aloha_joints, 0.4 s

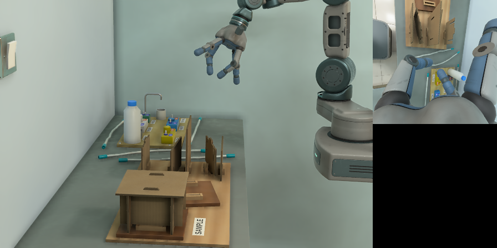R joints 73 -56 -4 110 -41 49 55, 494 -106 296, 37 34 -86, 80 -58 12, 22, tips 0 -20 158, 124 0 138, 0 21 158, -124 0 138. Torso joints 586. Base. Camera 333 1872 651, 12 -96 -26, -99 -13 1
[1.266, -0.974, -0.070, 1.923, -0.718, 0.859, 0.953, 0.13, 0.000, -0.020, 0.158, 0.124, 0.000, 0.138, 0.000, 0.021, 0.158, -0.124, 0.000, 0.138, 0.586, 0.000, 0.000, 0.000]

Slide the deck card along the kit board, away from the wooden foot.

[0.858, -0.734, 0.001, 1.878, -0.338, 0.927, 0.625, 0.13, 0.000, -0.020, 0.158, 0.124, 0.000, 0.138, 0.000, 0.021, 0.158, -0.124, 0.000, 0.138, 0.585, 0.000, 0.000, 0.000]
